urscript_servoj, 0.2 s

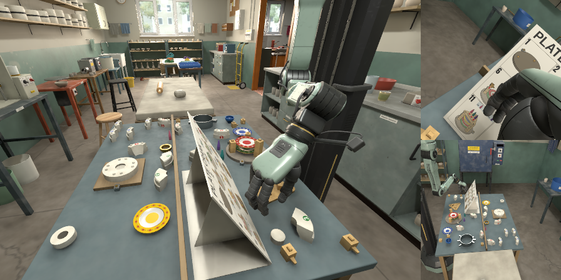R joints -60 -2 104 -28 -78 52, 376 354 139, -2 1 -100, 99 15 -2, 45, tips 20 24 149, 31 88 150, 8 88 150, -13 48 80. Torso joints 834. Base. Camera 622 632 501, -26 -84 -48, -95 30 -1
servoj([-1.0485, -0.0385, 1.8071, -0.4842, -1.3637, 0.9018])
rq_move(156)
set_thumb([0.020, 0.024, 0.149])
set_index([0.031, 0.088, 0.150])
set_middle([0.008, 0.088, 0.150])
set_ring([-0.013, 0.048, 0.080])
set_torso([0.834])
set_base([0.000, 0.000, 0.0000])

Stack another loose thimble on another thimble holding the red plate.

servoj([-1.1533, 0.0461, 1.6092, -0.5658, -1.3510, 1.1118])
set_index([0.031, 0.087, 0.150])
set_base([0.000, 0.000, 0.0001])
